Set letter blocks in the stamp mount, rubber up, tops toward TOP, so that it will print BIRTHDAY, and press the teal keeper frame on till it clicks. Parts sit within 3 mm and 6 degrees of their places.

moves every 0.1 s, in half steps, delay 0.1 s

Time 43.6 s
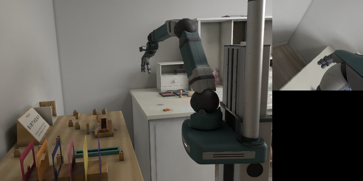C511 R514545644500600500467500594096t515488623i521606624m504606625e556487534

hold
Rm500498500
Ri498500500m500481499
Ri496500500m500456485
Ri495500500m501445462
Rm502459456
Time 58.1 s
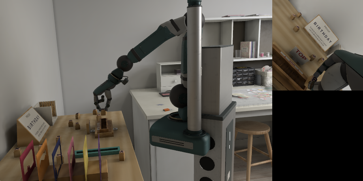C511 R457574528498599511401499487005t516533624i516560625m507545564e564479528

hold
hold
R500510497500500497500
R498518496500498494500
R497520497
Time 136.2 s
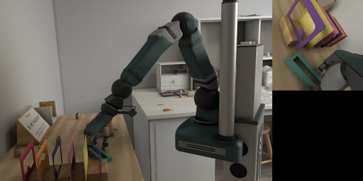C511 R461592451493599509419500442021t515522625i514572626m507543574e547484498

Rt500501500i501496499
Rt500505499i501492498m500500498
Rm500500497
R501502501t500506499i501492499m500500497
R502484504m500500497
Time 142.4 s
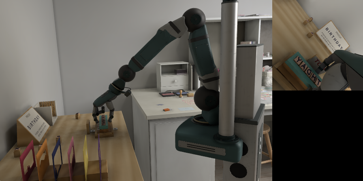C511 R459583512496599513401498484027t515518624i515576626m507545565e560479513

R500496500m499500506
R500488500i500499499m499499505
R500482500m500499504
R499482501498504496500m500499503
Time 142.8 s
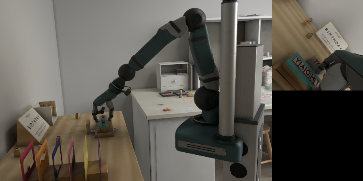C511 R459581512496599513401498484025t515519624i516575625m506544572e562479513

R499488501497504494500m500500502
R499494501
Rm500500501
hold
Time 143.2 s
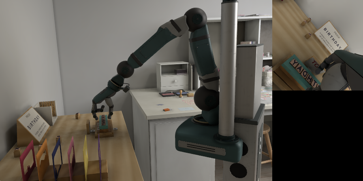C511 R459579512499599512401501485025t515519624i516575625m506544574e562479513

Rt500512500i500489500
hold
Rt500507500i500493500
Rt500504499i500497499m500500499
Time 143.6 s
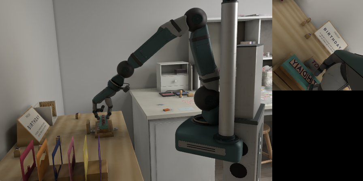C511 R459580512499599512401501485010t516529624i516565625m506544574e562479513

Rt500502500i500497500m500500501
Rt500502499m500500499
Rt500505499i500494499m500500497
Rt500501500i500499500m499500500
R500502500t500504499i500497499m500500499
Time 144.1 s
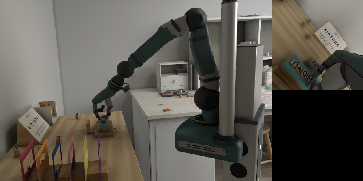C511 R459580512499599512401501485004t516533623i516561625m506544572e562479513

R500506500t500499500i500501500m500500502
R500510500t499498501i499502501
R500512500
R501516501
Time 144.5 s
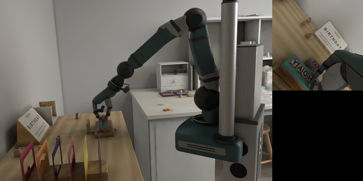C511 R459580512498599512401500485003t516534624i516560624m506543574e561479513

R501522501t500502500i500498500m500500499
R501526501t500504499i500497499m500500497
R501528501t500503500i500498500
R501528501t500502500i500499500m500500497
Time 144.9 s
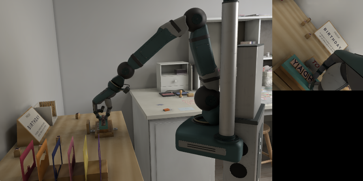C511 R459580512498599512401500485002t515534624i516559625m506544572e561479513

Rt500501500i500501500m500500497
Rt500499500i500502500m500500499
Rm500500501
Rm500500502
R501514501t500500501i500501501
R501488501t500503500i500498500
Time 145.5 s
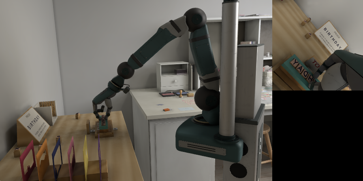C511 R459580512498599512401500485003t515534623i516560624m506544571e561479513

R501456501t500504500i500497500m500500498
R501422501t500497501i500503501m500500502
R501408501t499484501i499515501
R499410501500500503500t499473501i499526501
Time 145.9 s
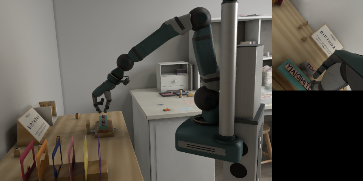C511 R459567512499599512401500485008t515531625i516563626m506544573e568478513

R499420501t500478500m500500502
R501432501
R501454501
R500480500
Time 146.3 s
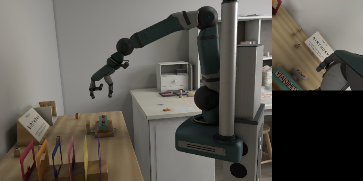C511 R459553512498599512401499485039t515510625i515584626m506544574e574478513

hold
hold
hold
hold
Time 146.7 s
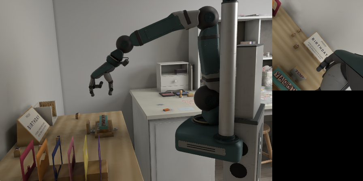C511 R459552512498599512401499485040t515509625i515584626m506544574e574478513

hold
hold
hold
hold
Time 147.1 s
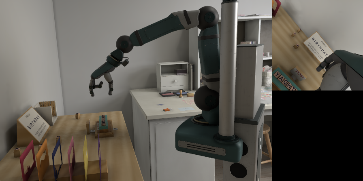C511 R459552512498599512401499485040t515509625i515584626m506544574e574478513

hold
hold
hold
hold
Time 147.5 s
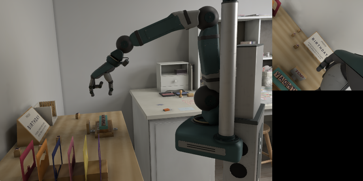C511 R459552512498599512401499485040t515509625i515584626m506544574e574478513

done
